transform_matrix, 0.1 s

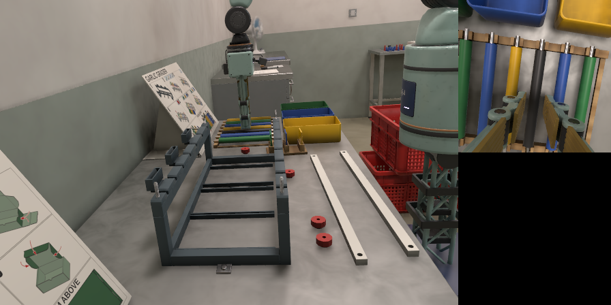R 698 56 58, 0 0 -100, 0 100 0, 31. Base. Camera 599 1302 372, 13 -94 -32, -99 -10 -9
matrix: -1.000 0.003 -0.002 0.698 0.003 1.000 0.004 0.056 0.002 0.004 -1.000 0.058; gripper: 0.031
base: 0.000 0.000 0.000

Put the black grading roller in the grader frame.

matrix: -1.000 0.003 0.001 0.698 0.003 1.000 0.004 0.056 -0.001 0.004 -1.000 0.041
